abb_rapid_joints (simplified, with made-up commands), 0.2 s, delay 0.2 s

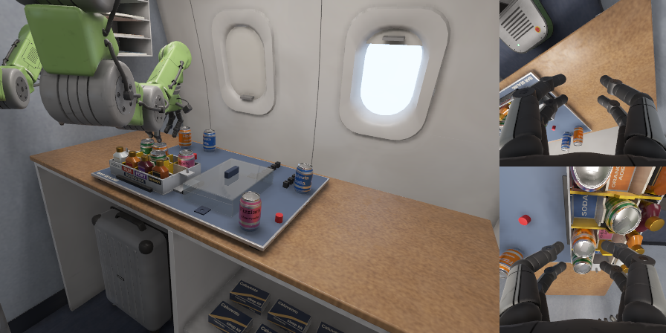R joints -30 10 50 55 141 138 -23, 494 108 152, -3 25 -97, -100 -10 1, 55, tips 18 -35 147, 18 36 146, -18 36 146, -18 -36 147. L joints 48 -31 86 62 126 153 -48, 362 445 172, 15 -9 -98, 50 86 0, 51, tips 18 33 147, 18 -33 147, -18 -32 147, -18 33 147. Torso joints 757. Base. Camera -151 -629 435, 79 48 -38, 54 -84 5
T_ROB_R: MoveAbsJ [-30.0,9.6,50.1,54.7,141.3,138.2,-23.0], v10, fine, tool0;
T_ROB_R: g_MoveTo 55.2;
T_ROB_R: Set_thumb [18.5,-35.4,146.5];
T_ROB_R: Set_index [18.4,35.8,146.2];
T_ROB_R: Set_middle [-18.4,35.7,146.3];
T_ROB_R: Set_ring [-18.4,-35.9,146.7];
T_ROB_L: MoveAbsJ [47.8,-30.5,85.8,62.1,126.4,153.2,-47.8], v10, fine, tool0;
T_ROB_L: g_MoveTo 50.5;
T_ROB_L: Set_thumb [18.2,33.3,146.8];
T_ROB_L: Set_index [18.4,-33.2,146.6];
T_ROB_L: Set_middle [-18.4,-32.4,146.6];
T_ROB_L: Set_ring [-18.4,33.2,146.7];
Set_torso [756.6];
Set_base [0.0,0.0,0.0];

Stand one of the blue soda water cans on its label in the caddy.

T_ROB_R: MoveAbsJ [-21.7,3.8,53.3,60.4,134.5,142.0,-12.3], v300, fine, tool0;
T_ROB_R: Set_thumb [18.8,-35.2,146.8];
T_ROB_R: Set_index [18.4,35.9,146.2];
T_ROB_R: Set_middle [-18.4,36.5,146.3];
T_ROB_R: Set_ring [-18.4,-37.0,146.8];
T_ROB_L: MoveAbsJ [47.8,-30.4,85.8,62.1,126.4,153.2,-47.8], v10, fine, tool0;
T_ROB_L: g_MoveTo 50.9;
T_ROB_L: Set_thumb [18.2,33.1,146.7];
T_ROB_L: Set_index [18.4,-33.3,146.5];
T_ROB_L: Set_middle [-18.4,-32.7,146.7];
T_ROB_L: Set_ring [-18.4,33.3,146.6];
Set_base [0.2,0.0,0.0];
